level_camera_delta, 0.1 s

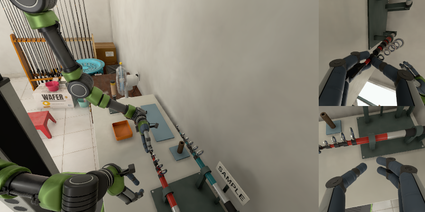R -29 571 266, 61 78 16, 29 -2 -96, 19, tips 0 -19 146, 12 17 146, -12 17 147. L 8 655 495, 32 42 -85, 8 -90 -42, 0, tips 0 7 142, 12 -13 146, -12 -8 145. Base. Camera 747, 5 61 79, 100 -9 0

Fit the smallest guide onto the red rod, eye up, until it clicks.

R500500500500500500499t500500500i500500500m500500500 L499502497502500497499t500500500i500506498m500502500 B500500500
